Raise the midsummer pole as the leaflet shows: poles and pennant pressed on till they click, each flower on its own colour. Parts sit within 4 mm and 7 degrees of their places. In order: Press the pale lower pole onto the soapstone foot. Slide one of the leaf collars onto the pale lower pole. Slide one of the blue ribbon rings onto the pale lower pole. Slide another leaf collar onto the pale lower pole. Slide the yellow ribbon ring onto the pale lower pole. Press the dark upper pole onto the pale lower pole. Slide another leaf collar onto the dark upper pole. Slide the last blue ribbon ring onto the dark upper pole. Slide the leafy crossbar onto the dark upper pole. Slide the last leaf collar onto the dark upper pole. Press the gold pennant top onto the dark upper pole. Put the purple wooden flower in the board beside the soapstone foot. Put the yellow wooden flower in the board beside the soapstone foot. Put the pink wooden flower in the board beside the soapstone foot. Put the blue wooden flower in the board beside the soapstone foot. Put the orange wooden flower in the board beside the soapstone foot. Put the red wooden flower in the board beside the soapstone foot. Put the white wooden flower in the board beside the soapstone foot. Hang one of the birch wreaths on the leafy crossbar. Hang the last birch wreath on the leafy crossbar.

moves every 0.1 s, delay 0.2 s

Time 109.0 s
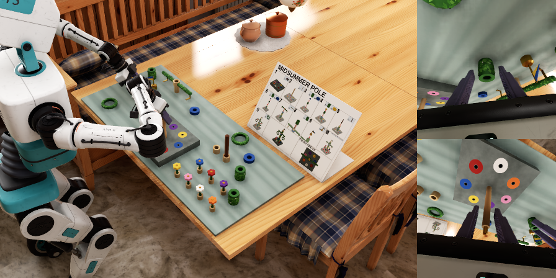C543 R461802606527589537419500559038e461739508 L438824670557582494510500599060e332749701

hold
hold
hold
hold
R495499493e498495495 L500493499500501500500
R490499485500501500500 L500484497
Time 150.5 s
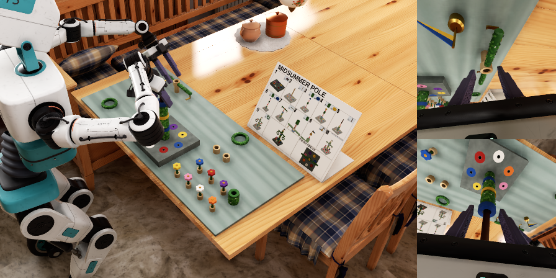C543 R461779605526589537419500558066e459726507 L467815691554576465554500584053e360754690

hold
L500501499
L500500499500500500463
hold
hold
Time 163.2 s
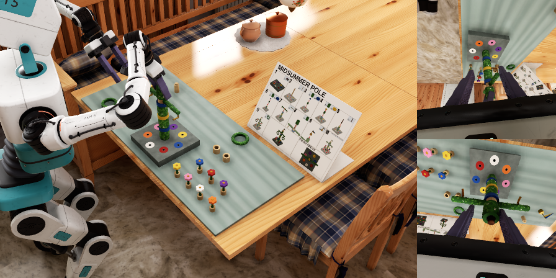C543 R462766602527594521439500579059e450716514 L423767629556576466552500585060e330724702

R499500505e498496504 L498500504
R499500503 L499500502500499500500e496497499
Le498496499
R500500500
hold
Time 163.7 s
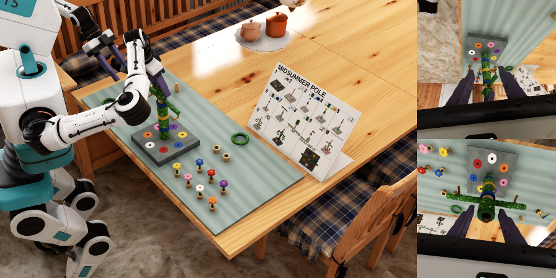C543 R461766605526594522437500578059e449715516 L422768631556576467550500586060e328725703

hold
L503503506501500501500
L507508514502500502500
L513516523504501506500
L517522530507501510497
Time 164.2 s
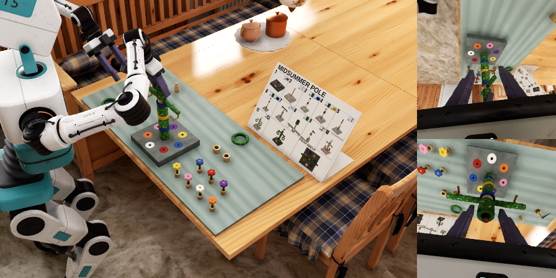C543 R461766605526594522437500578059e449715516 L423768633555577468550500587060e328725703

L519525532509502513500
L520526533510502515500
L519526534510501515500e538487490
L519526534511501514495
L519525535511502514500
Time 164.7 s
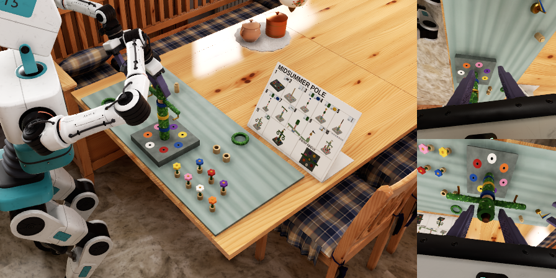C543 R461766605526594522437500578059e449715516 L433783651532592479553500585057e345721700

L518525535511502514500
L517525536511501514500
L516525536511501514500
L514525537511502514500
L512526537511502514500
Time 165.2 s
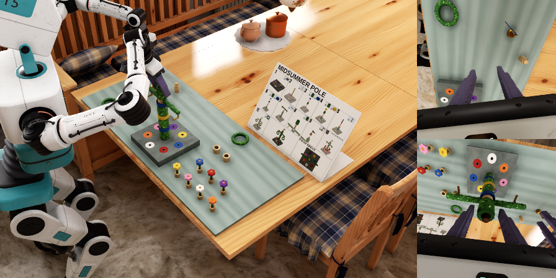C543 R461766605526594522437500578059e449715516 L442795668508600495556500583051e362721694

L509527537512502514500e539514474
L504528537512502514500e536517473
L498529533510501512500e527520479
L493528527508501509500
L491522519506501506500
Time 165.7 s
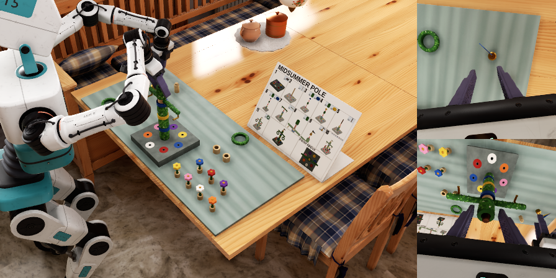C543 R461767605526594522437500578059e449715516 L446810688480597514559501581051e384728681

L493514511
L496507505
hold
hold
hold
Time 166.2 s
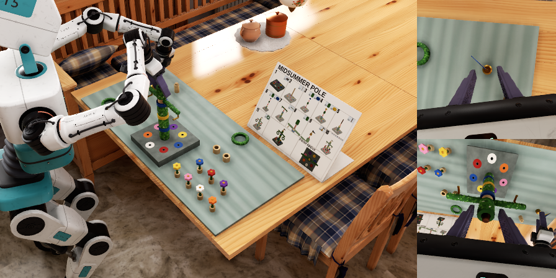C543 R461766605526594522437500578059e449715516 L442819695473594520560500580051e388735679

L498508501
L496517503500501500500
L495522504
L496520504500501500460
L497514503500500500460
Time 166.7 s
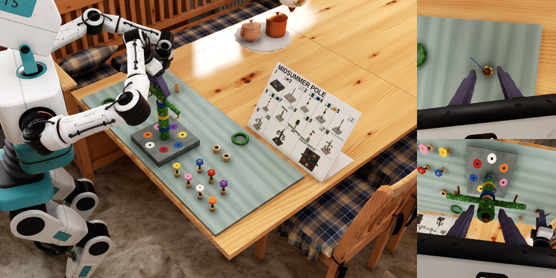C543 R461766605526594522437500578059e449715516 L441823696473594520560500580051e387737679

L499507502500500500460
L499503501
L500501500500500500460
L500500500500500500473
hold
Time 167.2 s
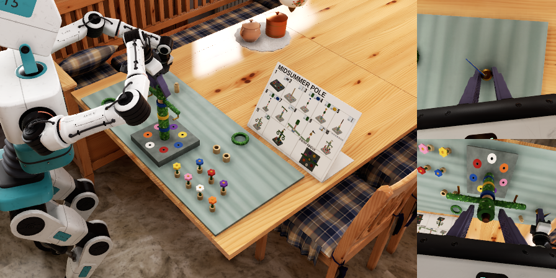C543 R461766605526594522437500578059e449715516 L440829697473594521561500580027e387740680

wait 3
R493502496 L500492499500499500500
R487504490 L500482496500497500500e498488500
R484506481500499500500 L500468487500491500500e499482498
R486509474500498500500 L500458478500484500500e501478495
R494513466501495500500 L500455471500477501500e504480491
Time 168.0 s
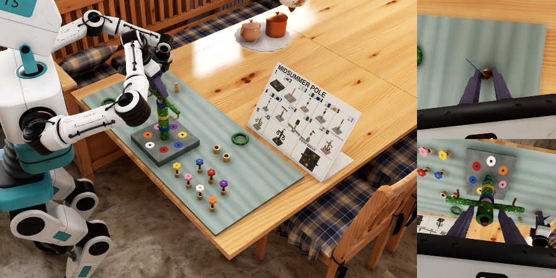C543 R458767603526594522437500578059e449715515 L440825696473594520559500581027e387738680

R502516460502492500495 L501458468500473501500e506483489
R512518458502489499500 L502460466500472501500
R520519459502486498492 L503461464500471501500
R525520461502485499500 L504462463499471501500
R529520462502485499492 L505463462499471501500
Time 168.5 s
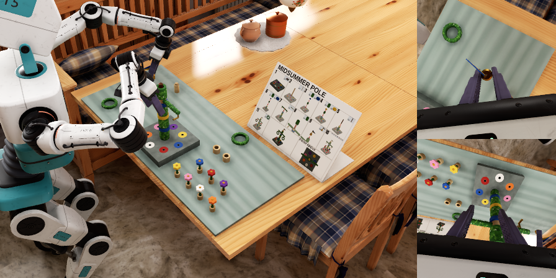C543 R457775584525593528428499570059e448723492 L440802681467594507520500598027e388727676

R532519465503485498500 L505464461500471501500e502485489
R534519467503485498500 L506465461500471500500e500482490
R535520468502485498500 L507467460500471500500e499483491
R536520470502485497500 L508468459499471501500e499485491
R537520471503485497500 L509468459499471501500
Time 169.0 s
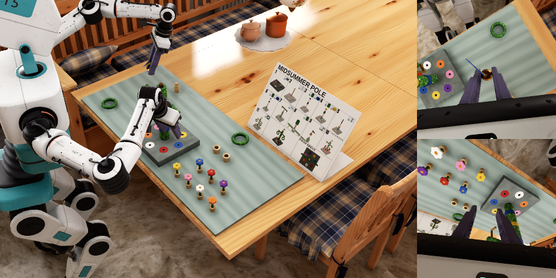C543 R475787563517590540410497544048e436738466 L444780658469594487461500592027e390717670

R538520471503486498500 L511469458500471500500
R538521473503486498500 L511471457500471500500
R539521474502487497500 L512472457499470500500e496482489
R540522475501491498500e511504512 L513473457499470500500e497482487
R540522475500495499500 L513474457500471500500e499488489
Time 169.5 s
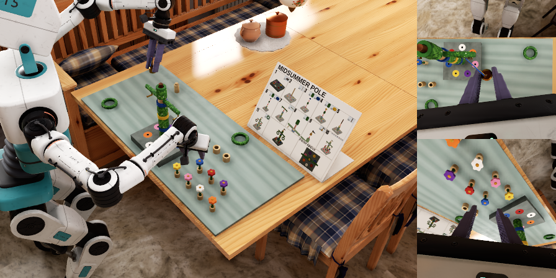C543 R494797549508587548402498520048e435743464 L449765637478594473422500563027e389711666

R538521477500498498500 L514476455500472500500e501490488
R532521480 L515479456500473500500e504493485
R522516485 L514484459499480500500
R512510489 L512490467499487500500
R505504495 L507497479499493500500e507503490
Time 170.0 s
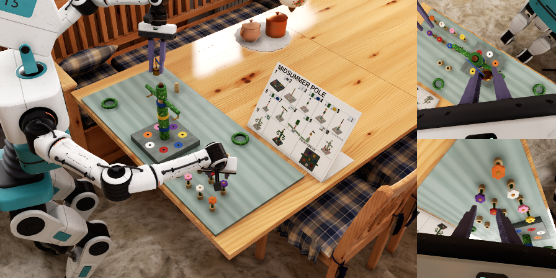C543 R514808536505586550401500510048e442746473 L456752613495594466401500514027e389704658

R502501499 L503503490e505506499
L502504497e502504502
hold
hold
hold
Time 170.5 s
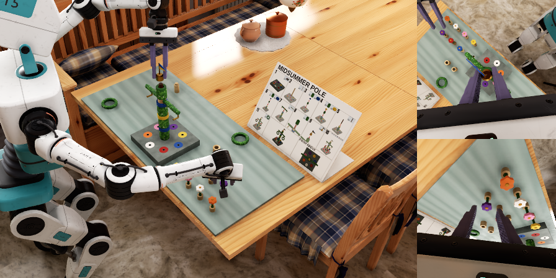C543 R517811533506587550401500511048e443748475 L460750603500594465400500501027e392705653

L500507500500501500500
L501513498500502500500
L502512498
L501507499
L500506500
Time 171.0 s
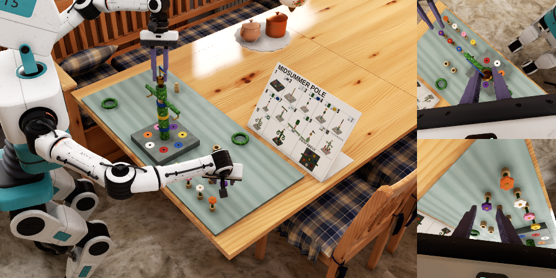C543 R517811533506587550401500511048e443747475 L460754602499593464400500503027e392706654

L500507501
L500507500
L500506500
L500506500
L500511500
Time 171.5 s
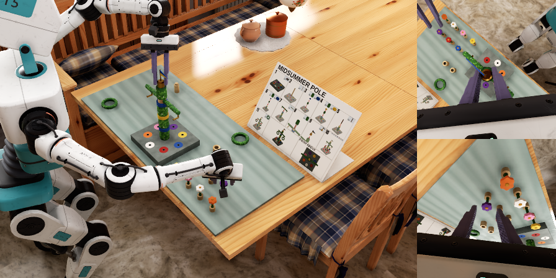C543 R517811533506587550401500511048e443747475 L460757602499594465400501503027e393707655

L500514500
L500517500
hold
hold
hold
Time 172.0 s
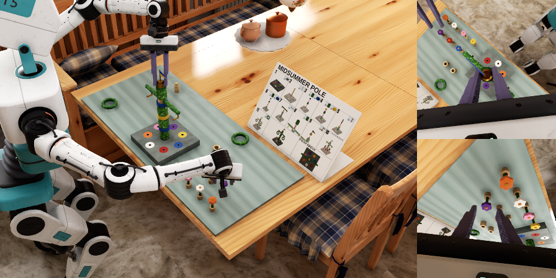C543 R517811533506587550401501511048e443747475 L460758602500593463400501503027e393708657

L501504500
L501497500
L500496500
hold
hold
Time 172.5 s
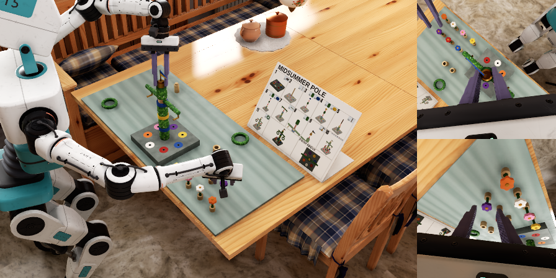C543 R518811533506587550401500511048e443748475 L461758602499593464400500503027e393708656

hold
R500507504 L500496500500500500523
R500515508
R500518509
R501517508500500500475
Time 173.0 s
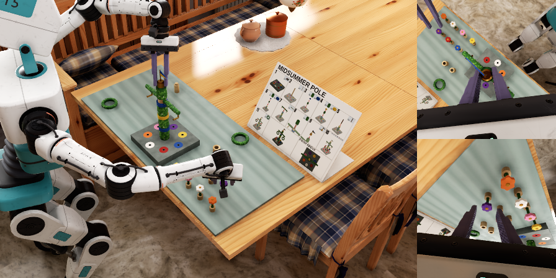C543 R518813535506587550401500511048e443748475 L460758602499594465400500503027e393708656

R501512506
R500507504
R500503502 L500502500
hold
hold
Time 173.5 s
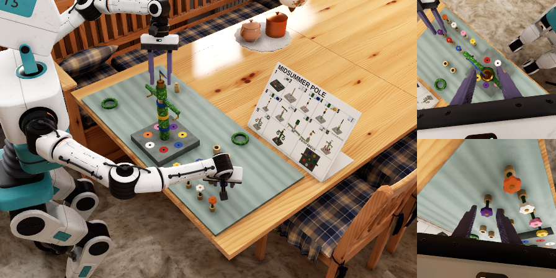C543 R518820538506587550401500511042e444751478 L460757602499593465400500503050e393707655

hold
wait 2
R500492500 L500494504
R500483500 L500487509
R500478502 L497484515
R500477506 L493487521e491492509
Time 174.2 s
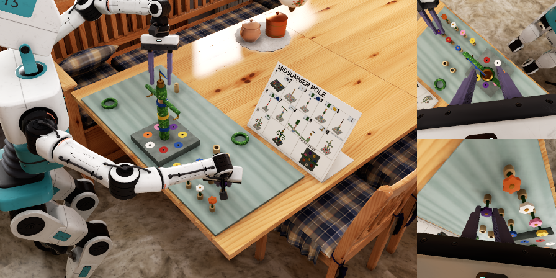C543 R518819538506587550401500511028e444751478 L460756603499594465400500503050e393707655

R500477519500499500500 L487496528
R498477534500497500500 L482506532500500500513
R495480546500492500500e515489526 L478517535499501501500
R492484551500487500500 L474525535498502501524
R490488553500484500500 L472531533496503501500
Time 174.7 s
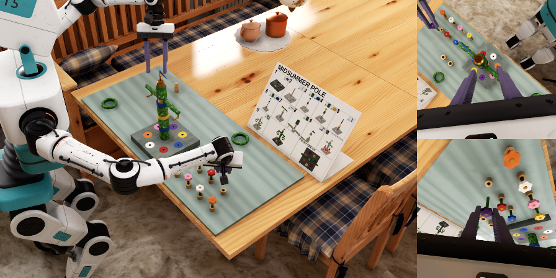C543 R517806546505587550400500509028e446747480 L455752615500594465400501503050e386705664

R487490554500482500500 L471533531495504502516e474519538
R484492553500482500500 L471534528494505502500e476521533
R481494552500482499500 L471534527493506502506e476525530
R477496550500482499500 L471535527492506502500e476525526
R475497550501482500500 L472535526493506502500
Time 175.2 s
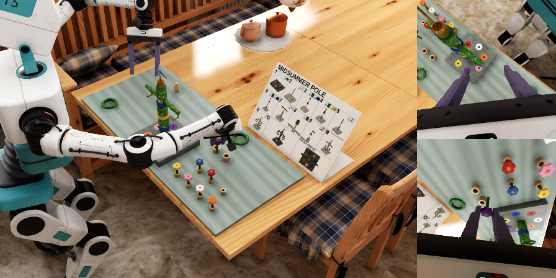C543 R511800575489587549402500479028e454743503 L440769633496591458400500509084e372714686

R472499548501481500500 L471535525493506502500
R468502545500481500500 L471535525493506502500
R465504542500482499500 L471536526493505502500
R462506539500482499500 L471536525493505502500
R458508535500482500500e494500529 L470536524493506502500e489513507
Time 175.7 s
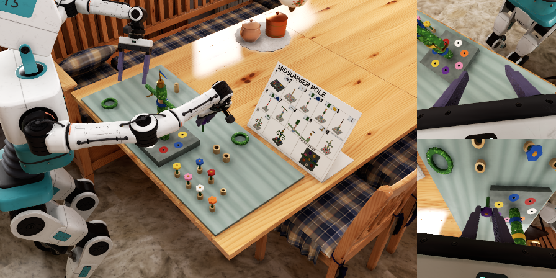C543 R496799601473586543416501446028e454744526 L424788647488584446402499521090e359728698

R456510531500482501500e494501523 L470535525493506502500e483517507
R459512523500486500500 L470534525494505501500e482523507
R464514516500490500500 L469535525494505502500e484521505
R477511508501495500500 L471532523495504501500e489514503
R488510503 L474529520496503501500
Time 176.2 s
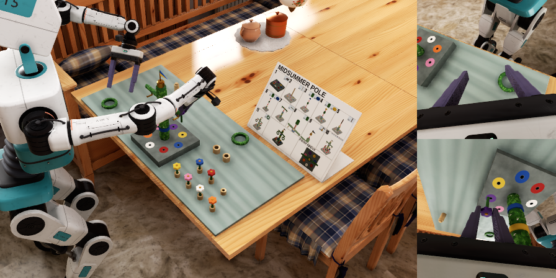C543 R473804619462587531437501422028e452745539 L408808660479575437405500531090e348740703

R496506501 L481520515498502501500
L488512509
L495506504
hold
L500500500
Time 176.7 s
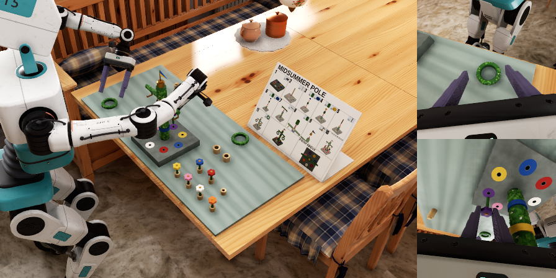C543 R466808621460587530441501419028e452748538 L396821670475570434406500535090e343746704

hold
hold
R500505500
R500512500
R500519500
R500521500
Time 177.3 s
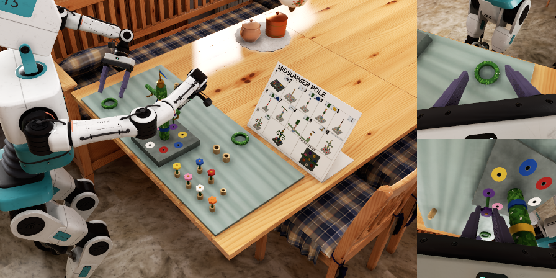C543 R466808621460587530441501419028e452748538 L395821670475571434407500535090e343746704

R500518500
R500513500
R500506500
hold
hold
